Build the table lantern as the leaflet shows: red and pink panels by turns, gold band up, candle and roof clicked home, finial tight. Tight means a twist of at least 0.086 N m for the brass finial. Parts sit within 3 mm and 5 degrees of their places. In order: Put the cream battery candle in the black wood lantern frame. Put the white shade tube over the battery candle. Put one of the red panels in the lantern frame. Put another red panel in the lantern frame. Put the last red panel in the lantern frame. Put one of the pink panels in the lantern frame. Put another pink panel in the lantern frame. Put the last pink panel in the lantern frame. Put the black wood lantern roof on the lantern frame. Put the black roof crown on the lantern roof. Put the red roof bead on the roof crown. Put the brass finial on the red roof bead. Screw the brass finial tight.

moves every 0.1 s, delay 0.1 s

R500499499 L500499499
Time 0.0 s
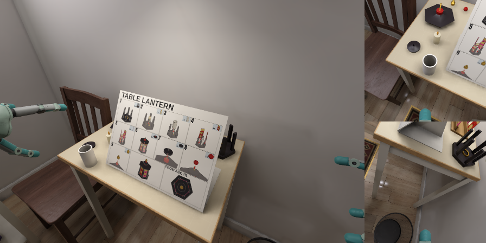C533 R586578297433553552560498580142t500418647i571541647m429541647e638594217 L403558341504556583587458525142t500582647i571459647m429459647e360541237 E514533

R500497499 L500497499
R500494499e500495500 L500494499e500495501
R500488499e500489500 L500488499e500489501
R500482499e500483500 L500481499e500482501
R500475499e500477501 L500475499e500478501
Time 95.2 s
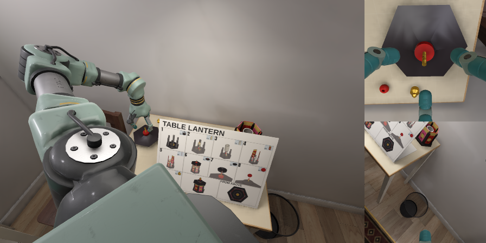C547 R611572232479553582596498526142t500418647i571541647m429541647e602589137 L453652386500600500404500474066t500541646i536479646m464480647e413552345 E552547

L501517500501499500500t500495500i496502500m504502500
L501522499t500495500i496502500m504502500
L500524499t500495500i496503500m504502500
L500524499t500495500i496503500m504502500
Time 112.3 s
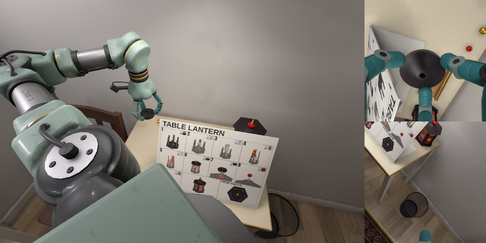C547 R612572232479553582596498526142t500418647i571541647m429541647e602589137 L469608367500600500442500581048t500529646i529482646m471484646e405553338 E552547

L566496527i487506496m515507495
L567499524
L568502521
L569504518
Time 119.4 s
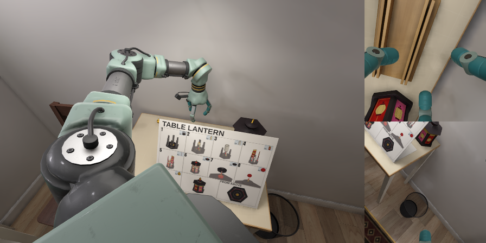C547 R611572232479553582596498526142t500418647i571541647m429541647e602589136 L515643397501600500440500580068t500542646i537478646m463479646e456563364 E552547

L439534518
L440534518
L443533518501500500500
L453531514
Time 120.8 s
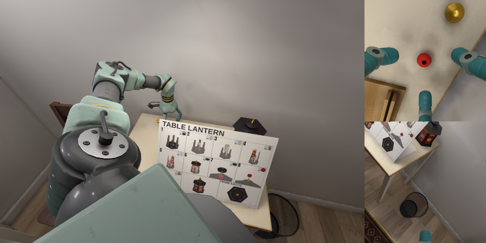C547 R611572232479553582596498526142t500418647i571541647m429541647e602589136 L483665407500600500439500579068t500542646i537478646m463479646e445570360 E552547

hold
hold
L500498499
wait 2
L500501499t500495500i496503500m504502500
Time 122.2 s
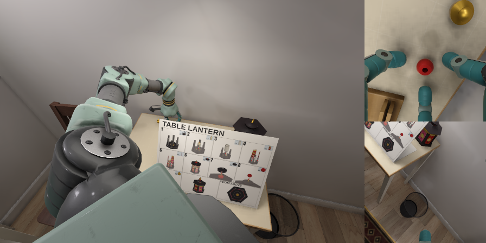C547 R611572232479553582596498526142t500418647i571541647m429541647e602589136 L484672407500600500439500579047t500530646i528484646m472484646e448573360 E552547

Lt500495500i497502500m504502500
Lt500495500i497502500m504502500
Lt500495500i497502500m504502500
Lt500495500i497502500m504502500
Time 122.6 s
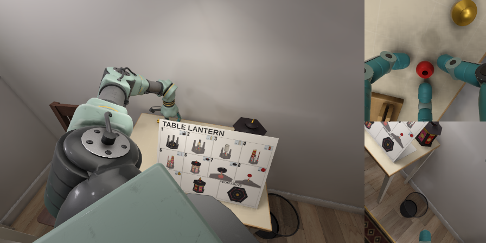C547 R611572232479553582596498526142t500418647i571541647m429541647e602589136 L484673407500600500439500579036t500524646i524486646m477486646e449574360 E552547

Lt500495500i497502500m504502500
Lt500495500i497502500m504502500
Lt500495500i496502500m504503500
Lt500495500m504503500
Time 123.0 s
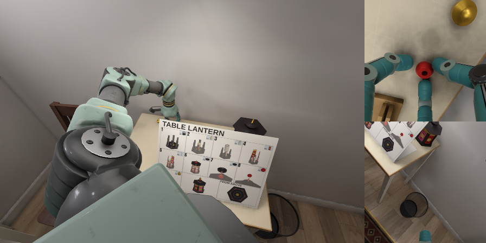C547 R611572232479553582596498526142t500418647i571541647m429541647e602589136 L484673407500600500439500579026t500517646i521488646m481489646e449575360 E552547

Lt500495500i496502500m504503500
Lt500495500i496502500m504502500
L499497499t500495500i496502500m504502500
L499494499t500498499i498502499m503502499
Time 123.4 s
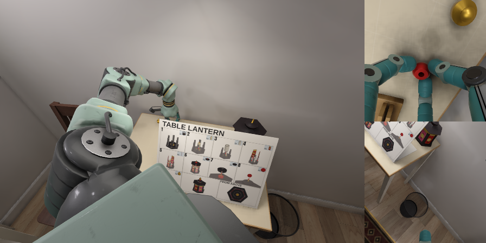C547 R611572232479553582596498526142t500418647i571541647m429541647e602589136 L484673407500600500439500579017t500512647i518489647m485491647e449574360 E552547

L500488499t500495497i492505496m508505496
L506475497t500491494i487508492m513507492
L514463494t500490494i486508492m513507492
L529456489t500491495i487508493e499478505
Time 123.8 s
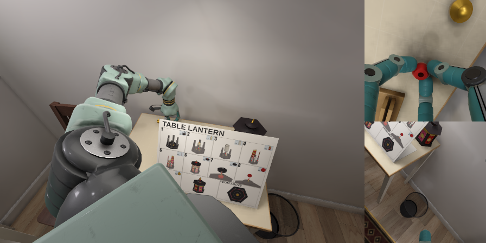C547 R611572232479553582596498526142t500418647i571541647m429541647e602589136 L484669407500600500439500579014t500511646i517490646m486493646e447573360 E552547

L541455485e508480507
L552458482499500500500m512505494
L557461480
L559463479
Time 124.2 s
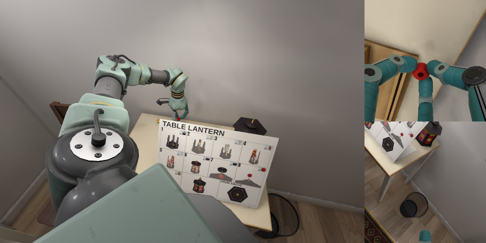C547 R611572232479553582596498526142t500418647i571541647m429541647e602588137 L497655403500600500439500579014t500511646i517490646m486493646e448566362 E552547

L559464479
L560465479
L560465479
L560466479
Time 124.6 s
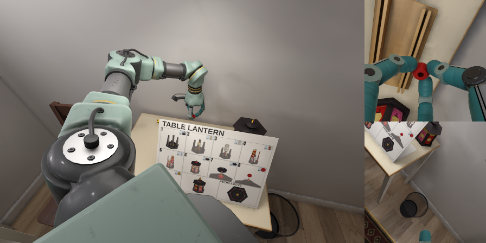C547 R611572232479553582596498526142t500418647i571541647m429541647e602588136 L516644396500600500439500579014t500511646i517490646m487493646e456563364 E552547

L560466478
L561468479
L561468479
L562470479500501499500
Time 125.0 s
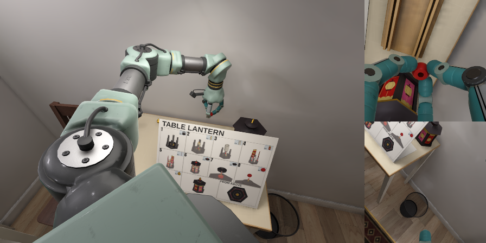C547 R611572232479553582596498526142t500418647i571541647m429541647e602588136 L536634390500600500439500579014t500511646i517490646m487493646e469560366 E552547

L562470478
L562473478
L563475478
L563481478
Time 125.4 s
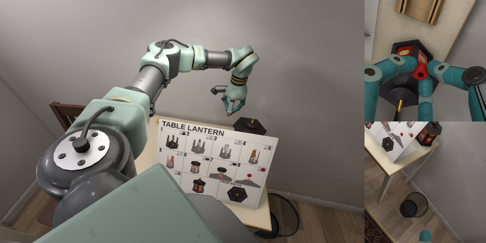C547 R611572232479553582596498526142t500418647i571541647m429541647e602588136 L556625383500600500440500580014t500511646i517491646m487493646e486557365 E552547

L562488478
L550499481
L536509486
L519511493
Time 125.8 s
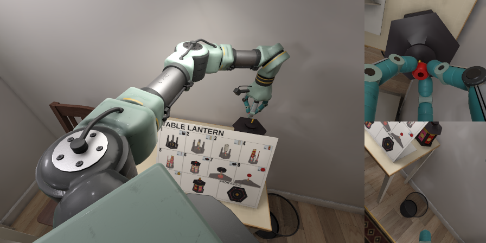C547 R611572232479553582596498526142t500418647i571541647m429541647e601589137 L575622377500600499440501580014t500511646i517491646m487493646e505555359 E552547

L507507497
Li486507493m512504494
hold
hold
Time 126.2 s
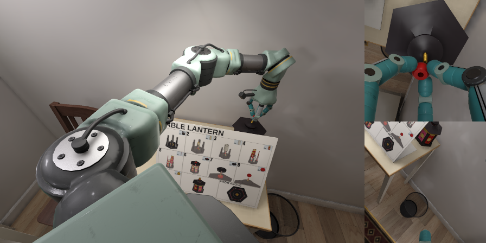C547 R611572232479553582596498526142t500418647i571541647m429541647e601589136 L579624376500600500440500580014t500511646i517490646m487492646e510557357 E552547

hold
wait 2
L498499500
L497499501
hold
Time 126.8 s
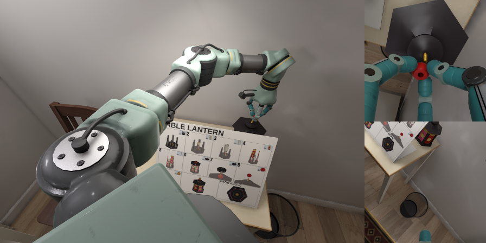C547 R611572232479553582596498526142t500418647i571541647m429541647e601589136 L579624376500600500440501580014t500511646i517490646m487492646e510557357 E552547

hold
hold
hold
L497501501
L496503503
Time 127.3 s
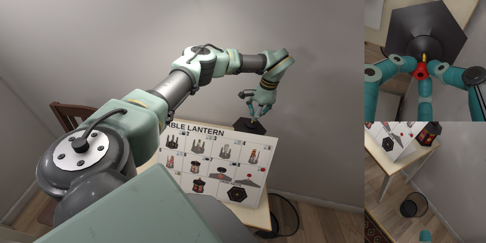C547 R611572232479553582596498526142t500418647i571541647m429541647e601589136 L578624376500600500440501580014t500511646i517490646m487492646e510557357 E552547

L495506503
L496508502
L497511500
L498512500
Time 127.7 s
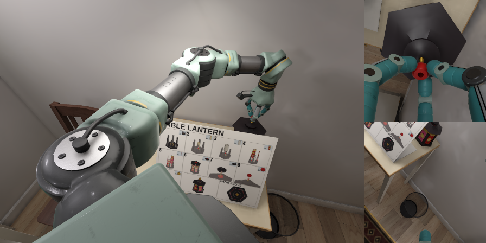C547 R611572232479553582596498526142t500418647i571541647m429541647e601589136 L578627377501600500440501580014t500511646i517490646m487492646e510558357 E552547

L499513499
L498513500t501492496i486507493m513504494
L498509500
hold
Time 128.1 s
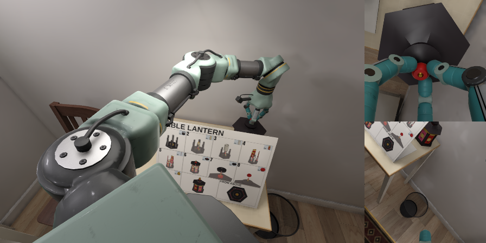C547 R611572232479553582596498526142t500418647i571541647m429541647e601589136 L578631377500600500440501580014t500511646i517490646m486492646e510560356 E552547

hold
hold
Lt501494498i489505495m510504496
L498498499t500498499i496502498m503501498
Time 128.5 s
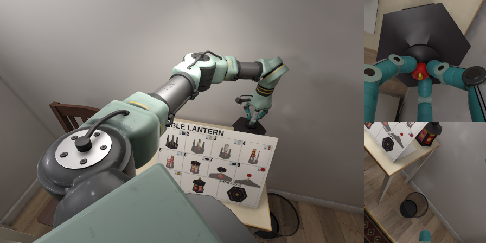C547 R611572232479553582596498526142t500418647i571541647m429541647e601589136 L578632377501600500440501580015t500510646i517490646m486492646e510561356 E552547

Lt500501500i501500500m499500500
L498496500t500502500i502499500m498499500
L499487500t500503500i503499500m498498500
L496476500t500504500i503498500m497498500
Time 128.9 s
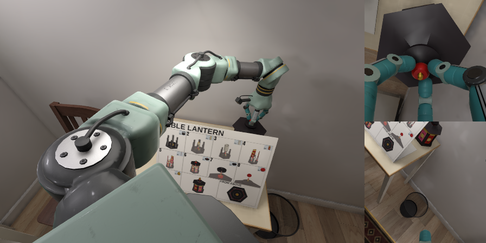C547 R611572232479553582596498526142t500418647i571541647m429541647e601589136 L578631377500600500440500580019t500512646i519489646m484491646e510561356 E552547

L482470505t500515500i510494500m490494500
L464472510t500521500i514492500m485492500
L446482517i510495500m488494500
L437494520500500500500t500509500i504498500
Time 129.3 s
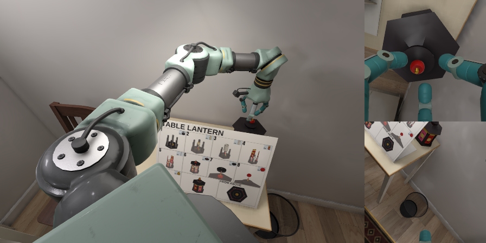C547 R611572232479553582596498526142t500418647i571541647m429541647e601589137 L572623379501600500440500580048t500530646i530482646m473484646e505557359 E552547

L432504522
L432511522m499499500
L433515521
L434516520
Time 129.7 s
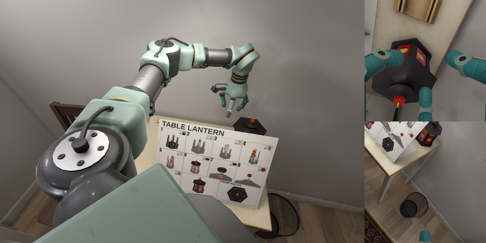C547 R611572232479553582596498526142t500418647i571541647m429541647e602589136 L551624386501600500440500580056t500535646i532482646m469482646e486556365 E552547

L434518520
L434518520
L434520521
L435520520501500501500
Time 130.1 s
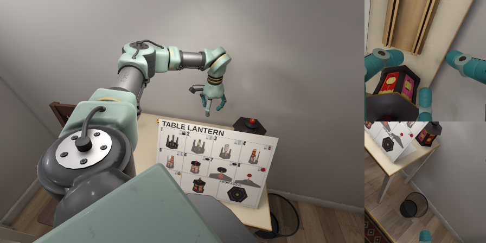C547 R611572232479553582596498526142t500418647i571541647m429541647e602589136 L530631393501600500440500580056t500535646i532482646m469482646e468558366 E552547

L435521520
L436521520
L435522520500499500500
L436522520
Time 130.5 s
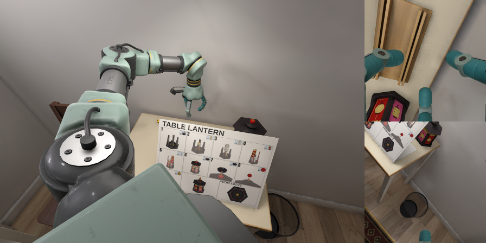C547 R611572232479553582596498526142t500418647i571541647m429541647e602589136 L510638399500600501440499580056t500535646i532482646m469482646e453560364 E552547

L436523520
L436523520501500500500
L436525520
L437526519
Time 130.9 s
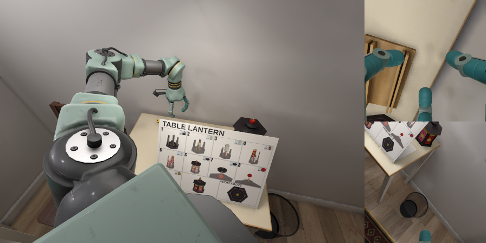C547 R611572232479553582596498526142t500418647i571541647m429541647e602589136 L490646406500600501439500579056t500535646i532482646m469482646e443561361 E552547

L440530518e491506496
L446533517
L458534513
L472532508
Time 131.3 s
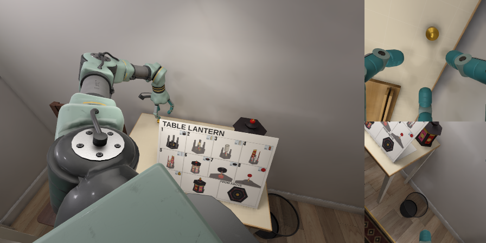C547 R611572232479553582596498526142t500418647i571541647m429541647e602589136 L471656412500600501439500579056t500536646i532482646m469482646e438563359 E552547

L486522503
hold
hold
hold
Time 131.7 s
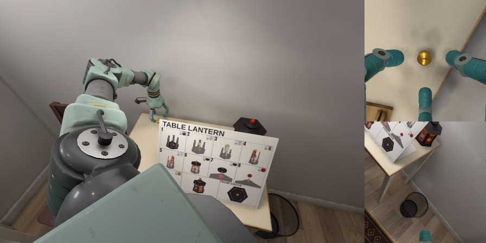C547 R611572232479553582596498526142t500418647i571541647m429541647e602589136 L466664414500600501439499579056t500536646i532482646m469482646e440567359 E552547

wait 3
L501498499
hold
hold
L501502498t500496500i496502500m504502500
L501506498
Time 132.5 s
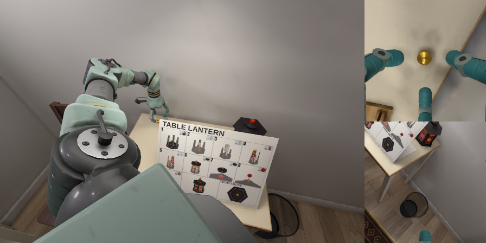C547 R611572232479553582596498526142t500418647i571541647m429541647e602589136 L466663414500600501439499579056t500536646i532482646m469482646e440567359 E552547

L502511498t500496500i496502500m504502500
L502515499t500496500i496502500m504502500
L502516499t500496500i496502500m504502500
L501515499t500496500i496502500m504502500
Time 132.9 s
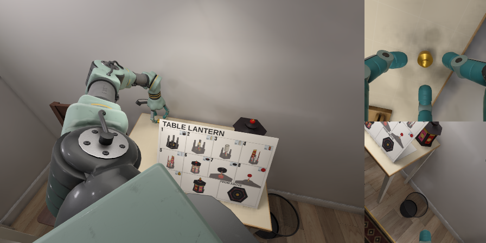C547 R611572232479553582596498526142t500418647i571541647m429541647e602589136 L467667414500600501439499579046t500530646i527484646m473484646e442569359 E552547

L500513499t500496500i496503500m504502500
L499510498t500496500i496503500m503502500
L500506499t500496500i496502500m503502500
Lt500496500i496502500m503502500
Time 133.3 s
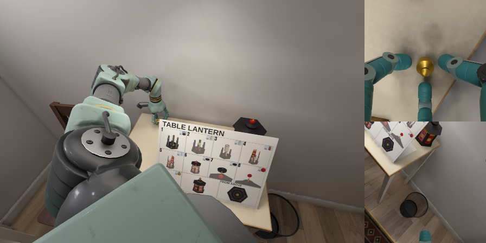C547 R611572232479553582596498526142t500418647i571541647m429541647e602589136 L467672414500600501439499579035t500525646i522487646m478487646e444573359 E552547

L500500499t500496500i496502500m504502500
Lt500496500i496502500m504502500
Lt500496500i496502500m504502500
Lt500496500i496503500m504502500
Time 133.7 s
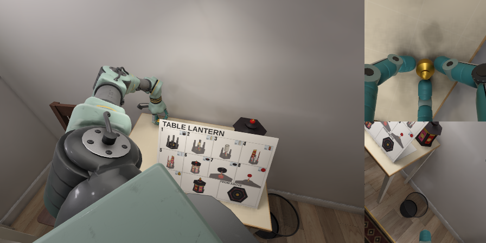C547 R611572232479553582596498526142t500418647i571541647m429541647e602589136 L467673414500600501439499579025t500520646i518489646m482489646e445574359 E552547

Lt500496500i496503500m504503500
L499497499t500501500i501500500m504503500
L500493499m504503500
L501487498501499500500t500496499i495503498m503502499
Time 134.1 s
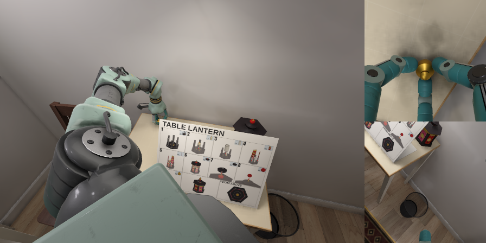C547 R611572232479553582596498526142t500418647i571541647m429541647e602589136 L467673414500600501439499579019t500518647i516490647m486492647e445573359 E552547

L508474496501498500500t500491497i489507495m506503496
L517463493500496500500t500490496i488508494m507504495
L533457488500494499500
L546457483500492500500
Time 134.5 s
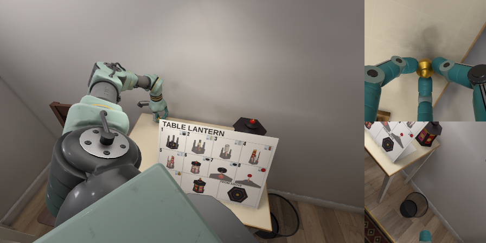C547 R611572232479553582596498526142t500418647i571541647m429541647e602589136 L469667413500600502438499578017t500517647i515490647m488493646e442569359 E552547

L556460479500492500500i490508495
L561463478500492500500
L563466477499492500500
L564468477499492500500
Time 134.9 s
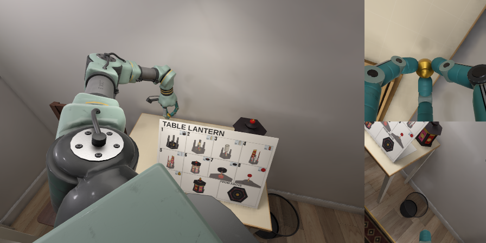C547 R611572232479553582596498526142t500418647i571541647m429541647e602589137 L485654408500600502431499573016t500517647i515490647m488493645e442563360 E552547

L564468477499492500500
L564468477500492500500
L564469477500492499500i491509494m506503497e538493509
L564470477500492499500e543491509
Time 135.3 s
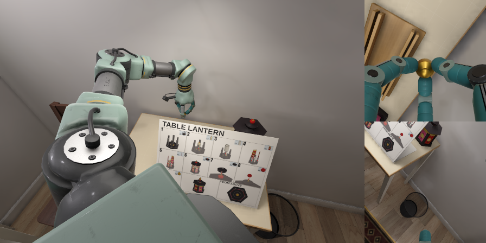C547 R611572232479553582596498526142t500418647i571541647m429541647e602589136 L505644401500600501425499566016t500517647i515490647m488493645e450562363 E552547

L564470477500492500500e546491507
L565470477499492500500
L565471476499492500500
L565472477499492500500
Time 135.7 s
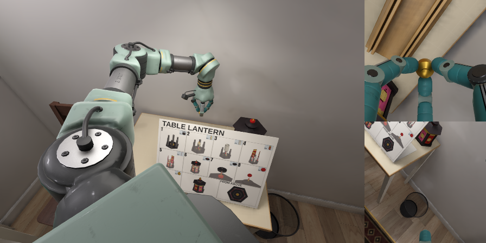C547 R611572232479553582596498526142t500418647i571541647m429541647e602588136 L526635394500600501419499559016t500517647i515491646m488493645e463558365 E552547

L565474476500492500500
L566475476500491500500
L566477476500491500500
L567479476500492499500t500491496i490510495
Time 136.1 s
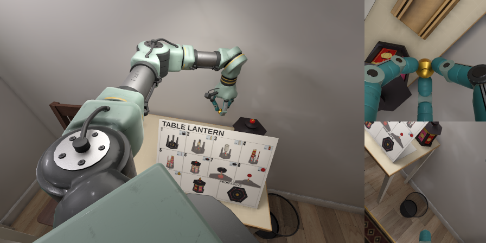C547 R611572232479553582596498526142t500418647i571541647m429541647e602589136 L547627387500600500414500551016t500517647i515491646m488493645e481556365 E552547

L567484476500492499500
L565490477500493499500
L553501480500493500500t500490496i489510494m507504497
L538510486500495500500i489511493
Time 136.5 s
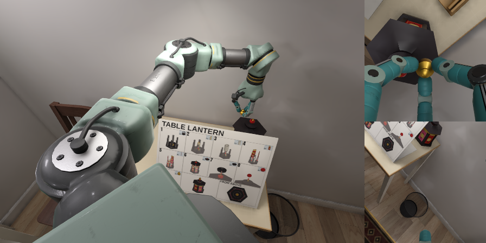C547 R611572232479553582596498526142t500418647i571541647m429541647e601589136 L569621379500600500410500543016t500517647i515491647m488493645e501555361 E552547

L520511492
L508507496t501489495m507504496
Li488511492
Lt501489495
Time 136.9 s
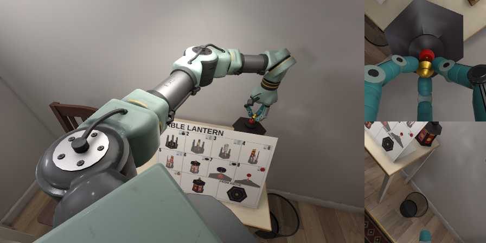C547 R611572232479553582596498526142t500418647i571541647m429541647e601589137 L579624376500600500408500539016t500517647i515491647m488493646e511557356 E552547

Li487511492
L498499500t501489495m507505496
L498499500500499500500
Lt501488494m508505496
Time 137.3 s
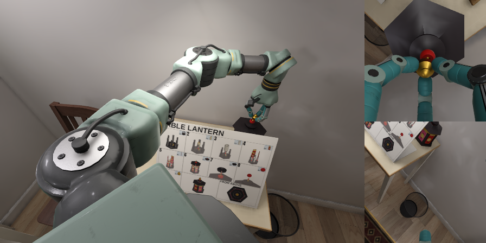C547 R611572232479553582596498526142t500418647i571541647m429541647e601589136 L579625376500600500408500539016t500517647i515492647m488493646e512557356 E552547

L498500501498499504500t501488494i487512492
L499500502496500508500t501488494
L500501503495500511500
L500500502495500511500
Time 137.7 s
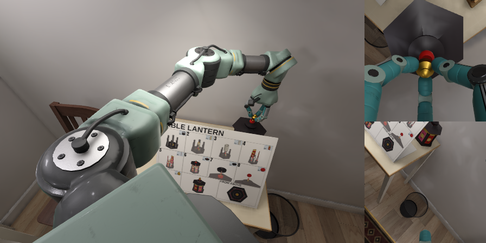C547 R611572232479553582596498526142t500418647i571541647m429541647e601589136 L579625376497600498408498538016t500517647i515492647m488493646e514557355 E552547

L500500501496500508500
hold
hold
L496498499
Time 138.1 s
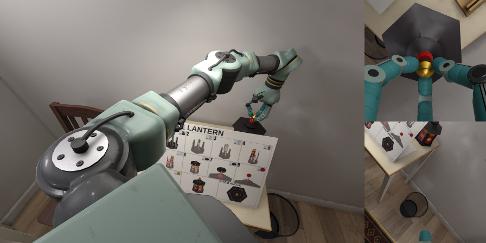C547 R611572232479553582597498526142t500418647i571541647m429541647e601589137 L579625377486599493408490539016t500517647i515492647m488493646e525557348 E552547

hold
hold
hold
L498500498
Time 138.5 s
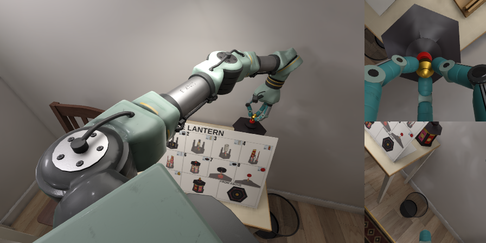C547 R611572232479553582596498526142t500418647i571541647m429541647e601589136 L579625377486599493408490539016t500517647i515492647m488493646e525557348 E552547

hold
L497502498
L497503498t501488494m507504496
L497505499
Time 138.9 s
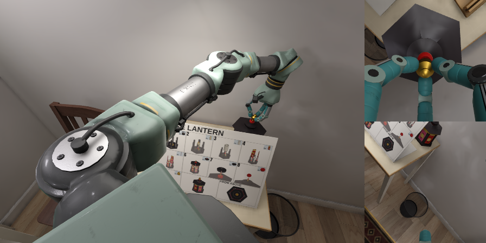C547 R611572232479553582596498526142t500418647i571541647m429541647e601589136 L579626377486599493408490539016t500517647i515492647m488493646e525557348 E552547

L497505499500502500500
L498503499500508500500
L498501498500516500500
L498501498500522500500
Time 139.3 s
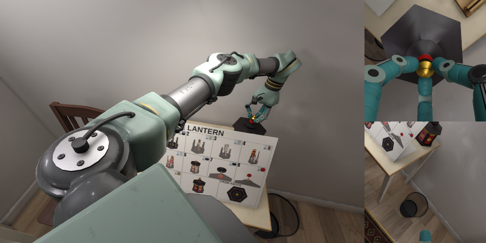C547 R611572232479553582596498526142t500418647i571541647m429541647e601589137 L579627376486599493409490541016t500517646i515492647m488493645e525558348 E552547

L498501498500526500500t501488494m506504497
L498501498500526500500
L498501498500527499500
L497500498500525496500
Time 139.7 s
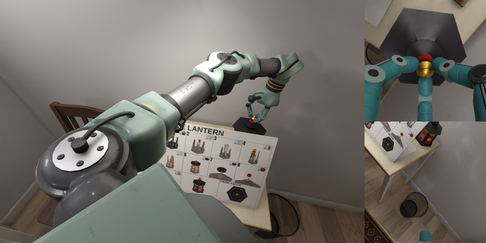C547 R611572232479553582596498526142t500418647i571541647m429541647e601589137 L579627376485599497422490562016t500517646i515492647m488493645e525557348 E552547

L497500498500524491500
L496500499499523488500
L496500499498525487500
L496501499497538490500
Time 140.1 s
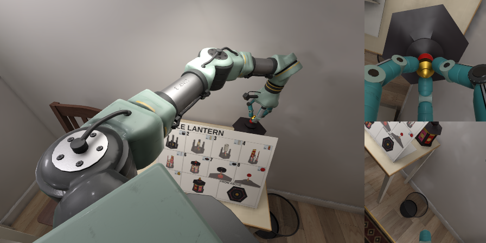C547 R611572232479553582596498526142t500418647i571541647m429541647e601589137 L579627376491600501441494581016t500517646i515492647m488493645e518556353 E552547

L497501498498554494500
L498501498499567498500
L498501498500572500500
L498501498500574500500
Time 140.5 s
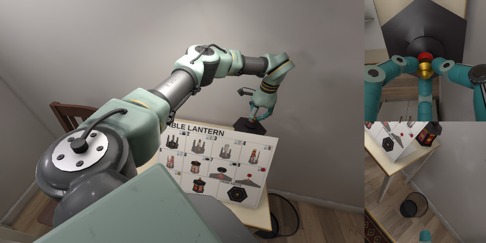C547 R611572232479553582596498526142t500418647i571541647m429541647e602589137 L579627376500600500487500599016t500517646i515492647m488493646e512556356 E552547

L497501499500574500500
L497501499499575500500
L497501499499575500500
L497501500499575500500
